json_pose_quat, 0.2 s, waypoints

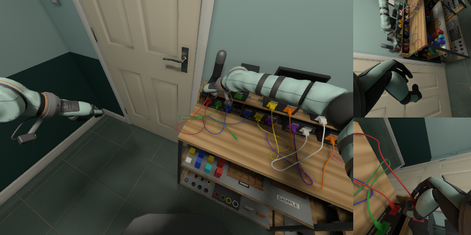R 664 -163 937, 40 -20 -90, 44 90 0, 4, tips 15 27 91, 15 51 92, 6 36 63. L 440 293 1027, 40 17 -90, -37 93 1, 10, tips 14 -23 90, 15 -56 91, 6 -37 62. Base. Head 0 41. Camera 142 1 1366, 66 0 -75, 0 -100 0
{"right": {"position": [0.664, -0.163, 0.937], "rotation": [0.222, 0.219, 0.949, -0.052], "gripper": 0.004, "thumb": [0.015, 0.027, 0.091], "index": [0.015, 0.051, 0.092], "middle": [0.006, 0.036, 0.063]}, "left": {"position": [0.440, 0.293, 1.027], "rotation": [0.219, -0.183, 0.957, 0.045], "gripper": 0.010, "thumb": [0.014, -0.023, 0.090], "index": [0.015, -0.056, 0.091], "middle": [0.006, -0.037, 0.062]}, "base": [0.000, 0.000, 0.000], "head": [0.000, 0.721]}

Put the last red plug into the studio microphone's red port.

{"right": {"position": [0.667, -0.164, 0.937], "rotation": [0.220, 0.218, 0.949, -0.052], "gripper": 0.000, "thumb": [0.015, 0.029, 0.091], "index": [0.016, 0.046, 0.092]}, "left": {"position": [0.440, 0.293, 1.026], "gripper": 0.011}}
